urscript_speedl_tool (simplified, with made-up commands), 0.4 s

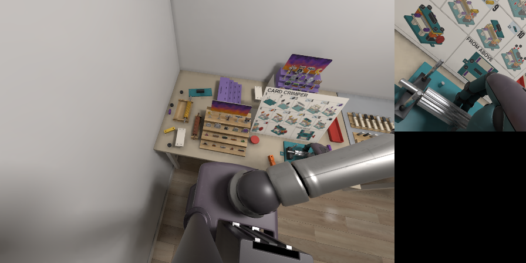R 623 821 245, 3 100 -1, 19 1 98, 21, tips 15 27 124, 23 64 125, 6 63 125, -10 43 56, -22 42 51. Base. Camera 881, 0 90 43, 100 0 0

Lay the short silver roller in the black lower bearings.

speedl(in_tool([-0.006, 0.001, 0.021, 0.00, 0.07, 0.00]), a=5)
rq_move(238)
set_thumb([0.000, 0.000, 0.000])
set_index([0.000, 0.000, 0.000])
set_middle([0.000, 0.000, 0.000])
set_ring([0.000, 0.000, 0.000])
set_little([0.000, 0.000, 0.000])
set_base([0.000, 0.000, 0.000])
